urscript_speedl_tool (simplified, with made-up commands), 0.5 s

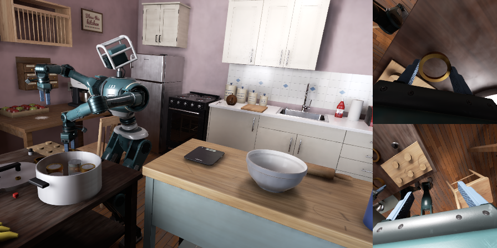R -908 347 1558, 1 100 1, -73 0 68, 100. L -650 589 1331, 0 100 0, 2 0 -100, 67. Base. Camera 633, 2 27 96, 100 -8 0

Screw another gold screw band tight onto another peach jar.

right: speedl(in_tool([0.000, 0.000, 0.000, 0.00, 0.00, 0.00]), a=5)
right: rq_move(24)
left: speedl(in_tool([0.056, 0.086, -0.138, 0.01, 0.00, -1.79]), a=5)
left: rq_move(123)
set_base([0.000, 0.000, 0.000])
